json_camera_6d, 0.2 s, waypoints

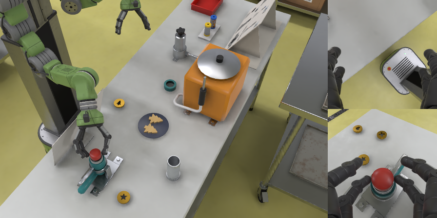R -242 150 1174, 12 99 1, -99 12 -9, 59, tips 18 -38 146, 18 37 146, -18 28 150, -18 -28 150. L -148 -382 1609, 7 91 40, -92 21 -32, 126, tips 18 74 147, 18 -74 147, -18 -74 147, -18 74 147. Base. Camera 1187, 0 -61 -80
{"right": {"position": [-0.242, 0.150, 1.174], "rotation": [0.091, 0.001, -0.996, -0.988, 0.124, -0.090], "gripper": 0.059, "thumb": [0.018, -0.038, 0.146], "index": [0.018, 0.037, 0.146], "middle": [-0.018, 0.028, 0.150], "ring": [-0.018, -0.028, 0.150]}, "left": {"position": [-0.148, -0.382, 1.609], "rotation": [0.380, 0.348, -0.857, -0.923, 0.210, -0.323], "gripper": 0.126, "thumb": [0.018, 0.074, 0.147], "index": [0.018, -0.074, 0.147], "middle": [-0.018, -0.074, 0.147], "ring": [-0.018, 0.074, 0.147]}, "base": [0.000, 0.000, 0.000]}

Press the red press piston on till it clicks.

{"right": {"position": [-0.242, 0.150, 1.174], "rotation": [0.091, 0.001, -0.996, -0.988, 0.124, -0.090], "gripper": 0.064, "thumb": [0.018, -0.041, 0.146], "index": [0.018, 0.039, 0.146], "middle": [-0.018, 0.035, 0.147], "ring": [-0.018, -0.034, 0.147]}, "left": {"position": [-0.148, -0.382, 1.609], "rotation": [0.379, 0.348, -0.857, -0.923, 0.210, -0.323], "gripper": 0.126, "thumb": [0.018, 0.074, 0.147], "index": [0.018, -0.074, 0.147], "middle": [-0.018, -0.074, 0.147], "ring": [-0.018, 0.074, 0.147]}, "base": [0.000, 0.000, 0.000]}
